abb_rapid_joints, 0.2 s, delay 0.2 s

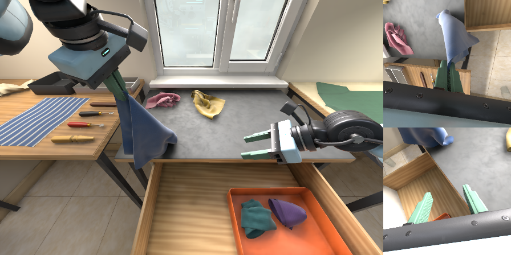R joints 130 70 -97 126 -77 39 -18, 491 -175 294, 30 70 -65, 92 -39 0, 60. L joints 147 37 -78 106 95 -104 140, 520 166 462, 33 4 -94, -89 34 -30, 3. Torso joints 258. Base. Head 0 43. Camera 241 0 610, 73 0 -68, 0 -100 0
T_ROB_R: MoveAbsJ [130.3,70.3,-97.1,125.7,-76.8,38.5,-18.4], vmax, fine, tool0;
T_ROB_R: g_MoveTo 60.3;
T_ROB_L: MoveAbsJ [147.3,37.2,-77.8,106.3,94.6,-104.4,139.9], vmax, fine, tool0;
T_ROB_L: g_MoveTo 2.6;
Set_torso [258.2];
Set_base [0.0,0.0,0.0];
Set_head [-0.1,43.0];

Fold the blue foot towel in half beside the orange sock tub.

T_ROB_L: MoveAbsJ [148.1,38.3,-75.8,109.2,98.5,-105.4,145.8], vmax, fine, tool0;
T_ROB_L: g_MoveTo 0.4;
Set_base [-0.1,-0.1,0.0];
